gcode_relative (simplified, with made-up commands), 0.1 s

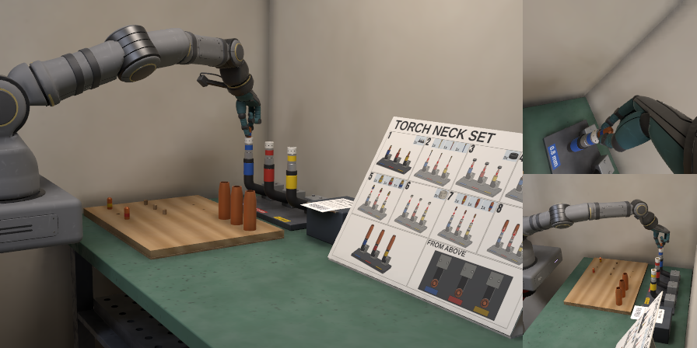R 676 196 192, 0 0 -100, 91 42 0, 0, tips 9 30 105, 16 47 106, 6 38 58. Base. Camera -169 -1265 396, 51 84 -18, 86 -52 1

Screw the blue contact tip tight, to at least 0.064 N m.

G91 G1 X0.0 Y0.0 Z0.0 A0.0 B0.0 C0.0 S0.0
M100 (thumb) 0.9 0.8 -1.2
